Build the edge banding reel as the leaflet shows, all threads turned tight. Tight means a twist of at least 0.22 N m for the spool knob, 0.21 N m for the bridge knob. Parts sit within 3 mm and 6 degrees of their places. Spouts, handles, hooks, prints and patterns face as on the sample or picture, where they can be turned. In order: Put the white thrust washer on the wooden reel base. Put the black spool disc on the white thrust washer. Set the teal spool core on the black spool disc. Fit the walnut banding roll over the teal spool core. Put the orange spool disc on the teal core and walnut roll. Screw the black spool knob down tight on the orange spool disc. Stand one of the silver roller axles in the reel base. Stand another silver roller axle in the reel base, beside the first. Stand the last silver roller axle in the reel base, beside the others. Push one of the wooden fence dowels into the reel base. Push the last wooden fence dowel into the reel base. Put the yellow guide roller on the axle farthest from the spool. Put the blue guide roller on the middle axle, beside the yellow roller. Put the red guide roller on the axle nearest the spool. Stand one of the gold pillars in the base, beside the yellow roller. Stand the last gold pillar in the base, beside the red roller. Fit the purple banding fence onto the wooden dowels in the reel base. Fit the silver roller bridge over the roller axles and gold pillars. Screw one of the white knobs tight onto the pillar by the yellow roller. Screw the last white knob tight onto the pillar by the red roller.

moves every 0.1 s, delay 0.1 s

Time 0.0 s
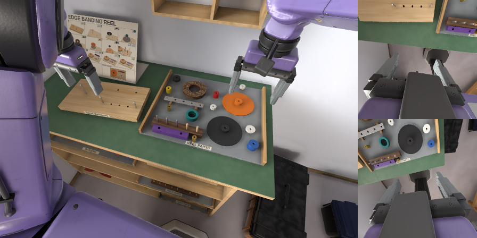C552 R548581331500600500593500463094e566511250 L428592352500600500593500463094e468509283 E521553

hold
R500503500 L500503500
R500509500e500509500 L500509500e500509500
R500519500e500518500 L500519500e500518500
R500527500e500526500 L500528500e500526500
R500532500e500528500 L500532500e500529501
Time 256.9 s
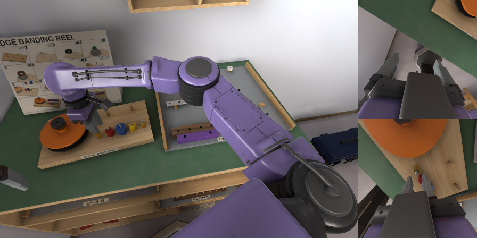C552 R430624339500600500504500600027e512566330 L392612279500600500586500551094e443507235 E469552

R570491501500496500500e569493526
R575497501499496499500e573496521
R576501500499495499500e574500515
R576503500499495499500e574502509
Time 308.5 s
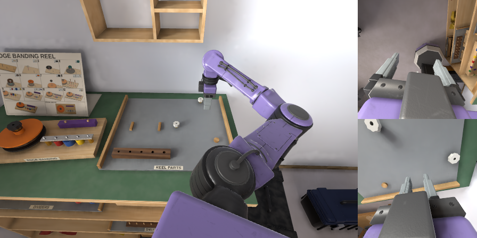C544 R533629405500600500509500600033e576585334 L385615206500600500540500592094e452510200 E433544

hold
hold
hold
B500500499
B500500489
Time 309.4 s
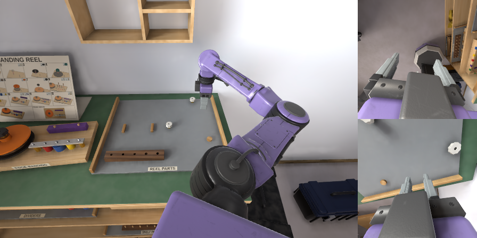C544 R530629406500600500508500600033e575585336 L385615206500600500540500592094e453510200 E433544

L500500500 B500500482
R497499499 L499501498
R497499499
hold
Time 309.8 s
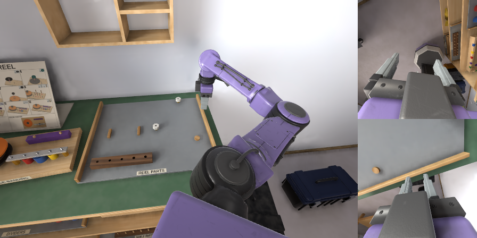C544 R530629406500600500508500600033e575585336 L385614206500600500540500592094e452510200 E433544

hold
hold
hold
hold
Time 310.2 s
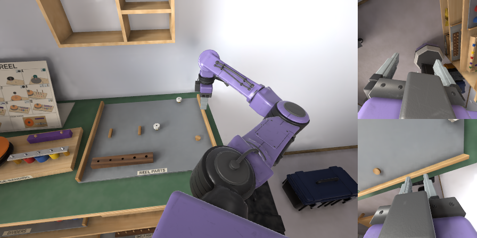C544 R530629406500600500508500600033e574585336 L385614206500600500540500592094e452510200 E433544

hold
hold
hold
R494505506500496500512
R487509513500492500500
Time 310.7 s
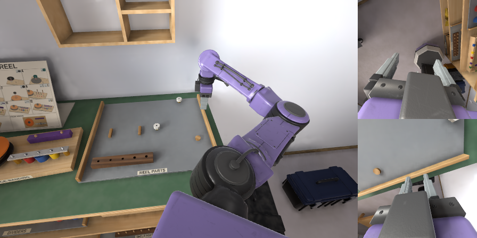C544 R530629406500600500508500600033e575585336 L385615206500600500540500592094e452510200 E433544

R478515522500489500500
R472518529500488500500
R467517534500487500500
R464514536501487500500
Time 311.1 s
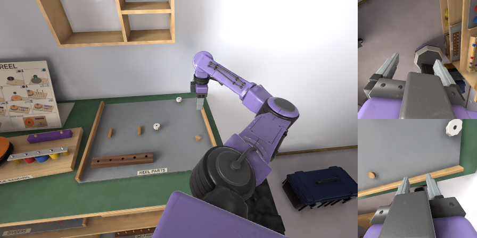C544 R524633412500600499498501600045e569585342 L385615206500600500540500592094e452510200 E433544

R462509537501487500500
R462505538501487500500
R463502537501487500500
R466501534501487500500
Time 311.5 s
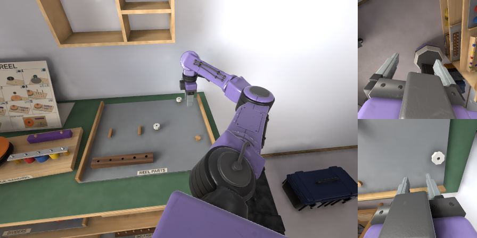C544 R512637424500600499483501599045e555581352 L385615206500600500540500592094e452510200 E433544

R473500526501487500500
R481500519501488500500
hold
R495500505501496501500
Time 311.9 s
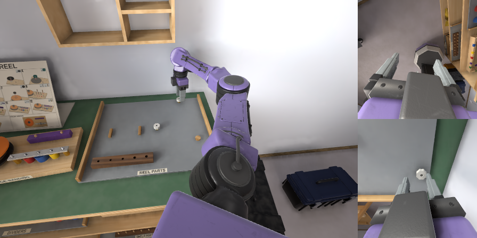C544 R503638434501600499469501595045e540577359 L385615206500600500540500592094e452510200 E433544

hold
hold
hold
hold
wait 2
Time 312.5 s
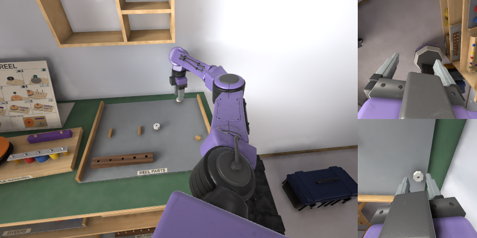C544 R502638435500600500466500594045e538576360 L385615206500600500540500592094e452510200 E433544

R501507501
R501513502
R501517502
R501516501
hold
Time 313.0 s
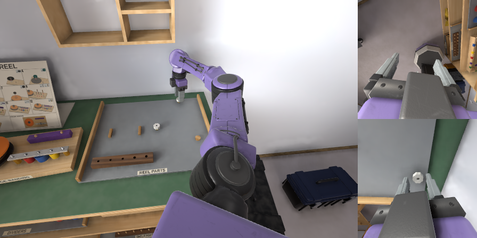C544 R502641435500600500466500594045e537577360 L385615206500600500540500592094e452510200 E433544

hold
R500501500
R500501500500500500460
R500500500500500500460
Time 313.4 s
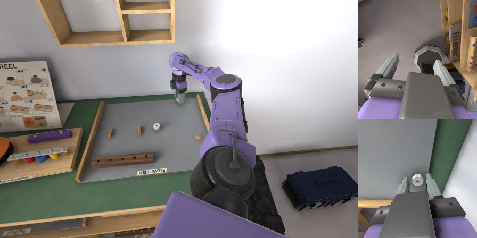C544 R502644435500600500466500594045e537577360 L385615206500600500540500592094e452510200 E433544

R500500500500500500471
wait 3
R499493498500493500500
R495486495500485500500
R485482484500480500500
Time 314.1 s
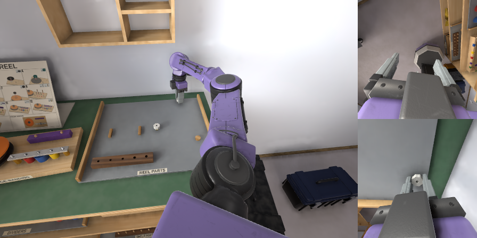C544 R502643435500600500464500593029e537577360 L385615206500600500540500592094e452510200 E433544

R474484472500478500500
R464489461500478500500
R457493454500478500500
R453496450500478500500
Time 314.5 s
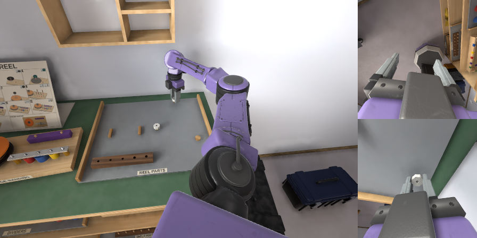C544 R495638428500600500444500583029e542577359 L385615206500600500540500592094e452510200 E433544

R452496449499478500500
R450494450499477500500
R449493451499477500500
R447490453499477500500
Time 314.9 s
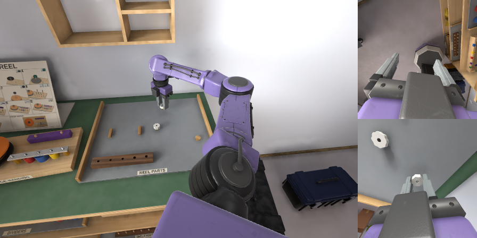C544 R480637413500600501425500566029e544578358 L385615206500600500540500592094e452510200 E433544

R446488455499478500500
R445485458500478500500
R444484460500478500500
R444482461500478500500
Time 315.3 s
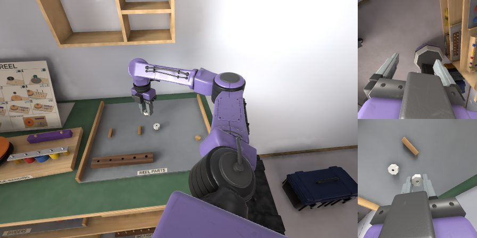C544 R462633398500600500410500544029e537575360 L385615206500600500540500592094e452510200 E433544

R443481462499478500500
R443480463499478500500e455488502
R443481463500478501500e453488500
R443482462500477501500e452490497
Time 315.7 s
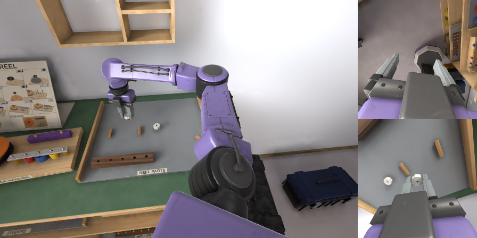C544 R443627386501600500402501521029e523570362 L385615206500600500540500592094e452510200 E433544

R443483462500477501500e451486493
R443485461500478501500e449488490
R444487460500478500500e448491487
R444491458500478500500
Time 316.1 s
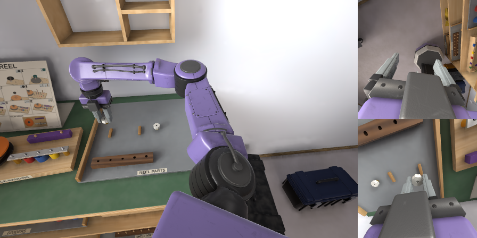C544 R424621374501600500400501495029e507565360 L385614206500600500540500592094e452510200 E433544

R445496457500478500500
R445500457500478501500
R447504458500479501500
R453508463500485501500
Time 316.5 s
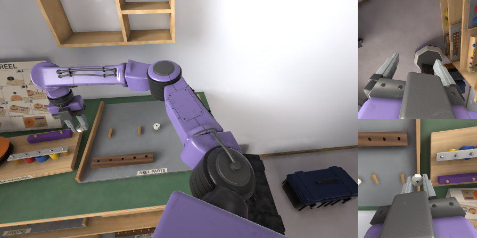C544 R406620360501600500405501470029e489564354 L385615206500600500540500592094e452510200 E433544

R462513469
R475516480500497501500e477510485
R487516490e488511493
R496511497
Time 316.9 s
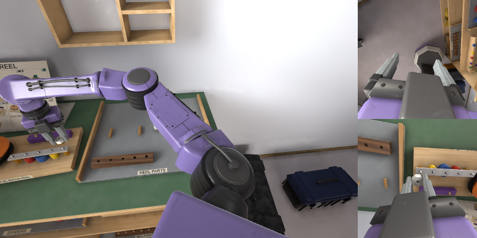C544 R392623350501600500409501458029e476565347 L385615206500600500540500592094e452510200 E433544

hold
R500502500
hold
hold
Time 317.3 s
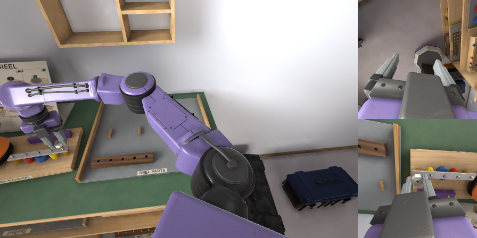C544 R391626349500600500409500458029e475568346 L385615206500600500540500592094e452510200 E433544

hold
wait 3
R500500501
R500501503
R500503503
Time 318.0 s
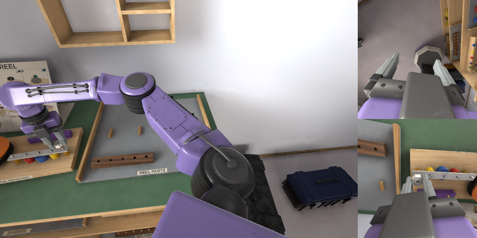C544 R391626349500600500409500458029e475568346 L385615206500600500540500592094e452510200 E433544

R500505502
R500506501
R500506500
R500506500
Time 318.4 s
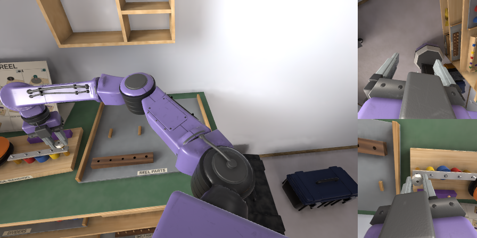C544 R391628349500600500409500458029e475568346 L385615206500600500540500592094e452510200 E433544

R500507500
R500506500
R500504501
hold
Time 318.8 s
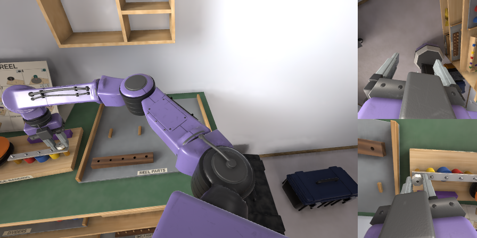C544 R391629349500600500409500458029e474569346 L385615206500600500540500592094e452510200 E433544

hold
R500503501500523500500
R501503501500546500500
R501504501500565500500e500492499
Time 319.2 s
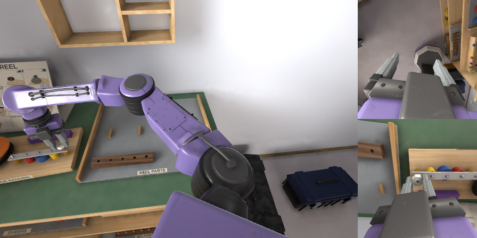C544 R391629350500600500405500468029e474569346 L385615206500600500540500592094e452510200 E433544

R501504501500572500500e500492499
R502504501500574500500e500491499
R502504501500574500500e499489498
R502504501500574500500e499487497
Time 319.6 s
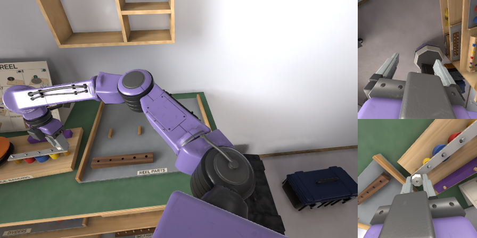C544 R391629350500600500411500545029e474565346 L385615206500600500540500592094e452510200 E433544

R501504501500574500500e499488496
R501504501500575499500e499489495
R501504500500575499500e498488494
R501504500500575499500e497489494
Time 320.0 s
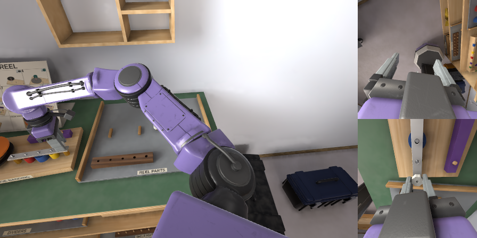C544 R391629349500600500473500596029e474561345 L385614206500600500540500592094e452510200 E433544

R501504500500575499500
R501504500500575500500
R501504500500575500500
R500504500500575499500e496488490
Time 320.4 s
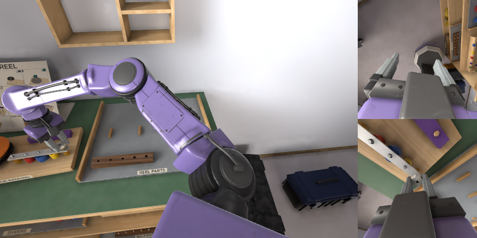C544 R391629349500600500554500584029e473557342 L385615206500600500540500592094e452510200 E433544

R500504500500575499500e495490490
R500504501500575500500e494490490
R500504501500571500500e494490489
R500504501500551500500
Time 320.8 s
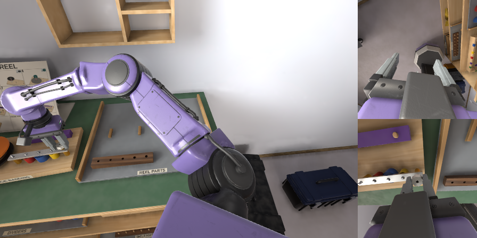C544 R391629349500600500599500516029e471552339 L385615206500600500540500592094e452510200 E433544

R501504501500529500500
hold
hold
hold
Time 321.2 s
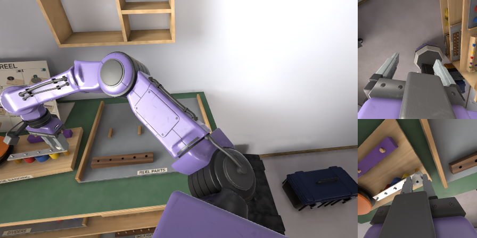C544 R391629349500600500598500482029e470550337 L385614206500600500540500592094e452510200 E433544

hold
R500500501
hold
hold
hold
R500500500
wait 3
R501502501500477500510
R502504501500453499509
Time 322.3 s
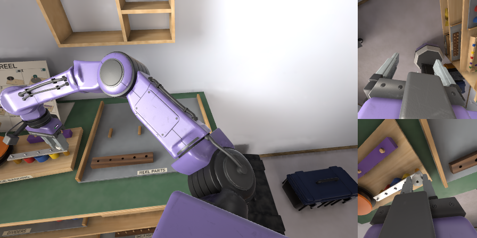C544 R391629348500600500598500481029e470550336 L385614206500600500540500592094e452510200 E433544

R502504501500435499500e505514512
R502502501500429500500
R501500501499427500500
R501500501500427500500
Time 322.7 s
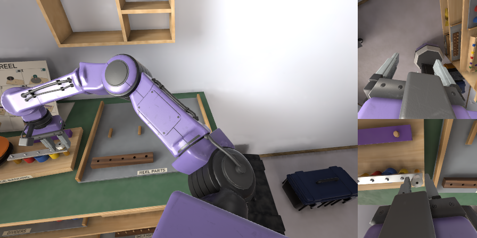C544 R391630349500600500592500540038e472553339 L385614206500600500540500592094e452510200 E433544

R501500501500426500500e504514510
R500500501500426500500
R500500502500426500500
R500500502500426500500e502514507
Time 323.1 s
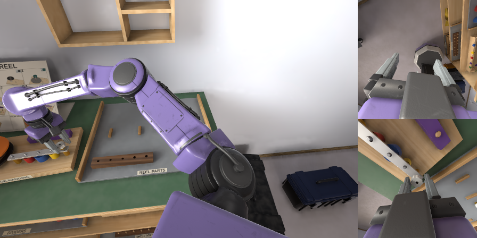C544 R392630349500600500532500595038e473557342 L385614206500600500540500592094e452510200 E433544

R500500501500427500500
R499500501500427500500e502516506
R499500501500426500500
R499500501500426500500
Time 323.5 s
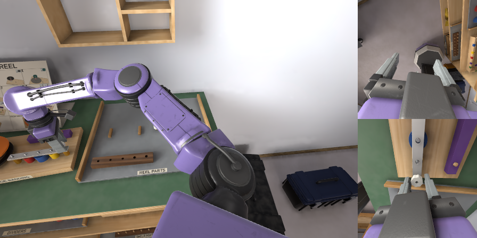C544 R391630349500600500451500587038e474562344 L385614206500600500540500592094e452510200 E433544

R499500501500426500500e500512503
R499500499500426500500
R498500499500426500500e499514502
R498500499500426500500
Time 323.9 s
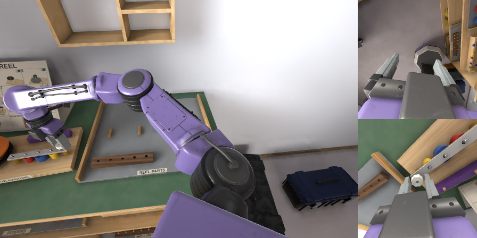C544 R391630350500600500402500521038e474566345 L385614206500600500540500592094e452510200 E433544

R499501500500427500500
R499500500500427500500e502513502
R500500499500426500500
R500500499500434500500
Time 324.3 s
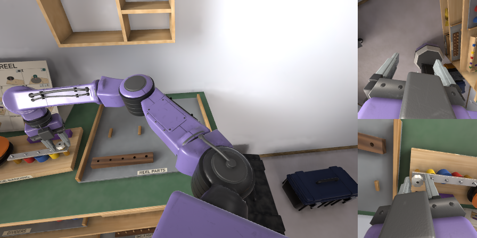C544 R391630349500600500419500442038e474570346 L385614206500600500540500592094e452510200 E433544

R500500499500473500500
R500500500500517500487e501499500
R500499501500552500500
R501500501500567500500
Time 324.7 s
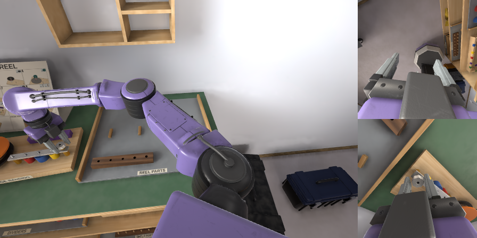C544 R391631349500600500449500414029e474572346 L385615206500600500540500592094e452510200 E433544

R501500501500572500500e501490499
R501500501500574500495
R501500501501574500500
R501500501501574500500e500489498
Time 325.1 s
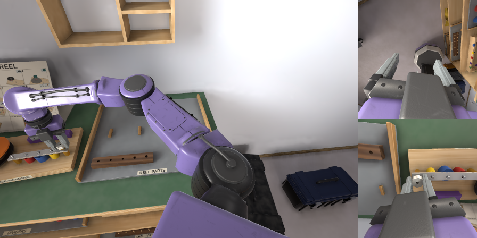C544 R391631349500600500403500474029e474569346 L385615206500600500540500592094e452510200 E433544

R501500501501574500500
R501500501500574500500
R501500501500574500500
R501500500501574500500e500487496
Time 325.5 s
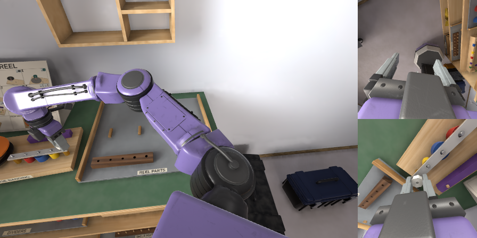C544 R391630349500600500416500555029e474565345 L385614206500600500540500592094e452510200 E433544

R501500500501574500500
R501500500501574500500
R501500500500574500500e498486494
R501500500500574500500
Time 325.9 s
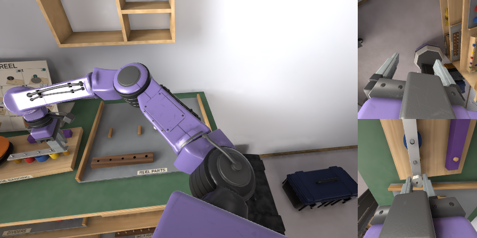C544 R391630349500600500484500599029e474560344 L385614206500600500540500592094e452510200 E433544

R501500500500574500500e497487493
R500500500500574499500
R500500500500574499500e495490491
R500500500501574499500
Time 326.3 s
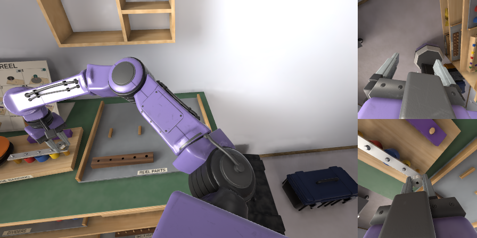C544 R391630349500600500563500578029e473555341 L385614206500600500540500592094e453510200 E433544

R500500500501574500500
R500500500501574500500e495488489
R500500500500574500500
R500500501500570500500
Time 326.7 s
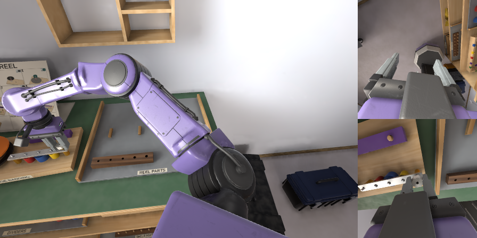C544 R391631348500600500600500505029e471551338 L385614206500600500540500592094e452510200 E433544

R500500501500550500500
R500500501500528499500
hold
hold
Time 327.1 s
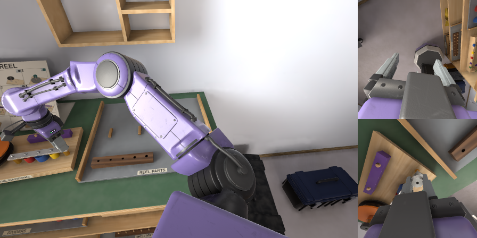C544 R391630349500600500584500445029e469549334 L385614206500600500540500592094e453510200 E433544

R501500500
hold
hold
R501500500500476500510
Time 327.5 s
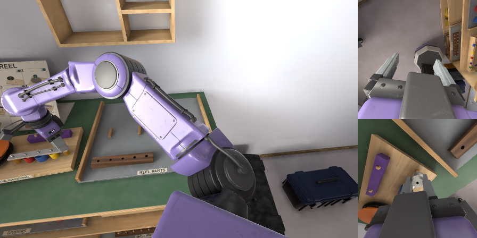C544 R391630349500600500582500443029e469549334 L385614206500600500540500592094e453510200 E433544

R502500500500453500509e505507510
R502500500500435500500
R502500500500429500500e507512514
R501500500500427500500
